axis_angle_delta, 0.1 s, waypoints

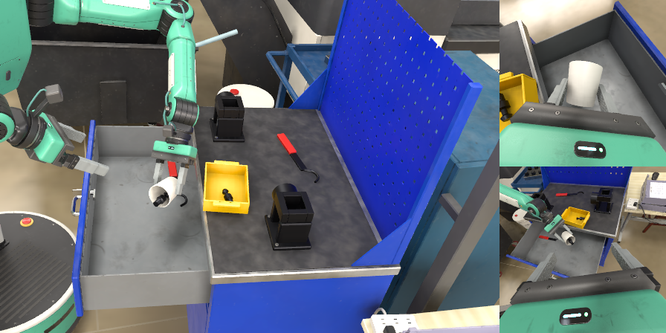R 598 -116 1149, 36 70 -62, 90 -44 1, 110. L 607 147 871, 25 -63 -74, -97 -13 -21, 57. Camera 1199 -717 1809, -31 72 -62, 87 48 13

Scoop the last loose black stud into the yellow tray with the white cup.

right position: 0.0 0.0 0.0; rotation: -0.32 -0.88 -0.36 0.1
left position: 1.4 5.4 4.1; rotation: 0.04 0.01 1.00 18.0; gripper: 4.8
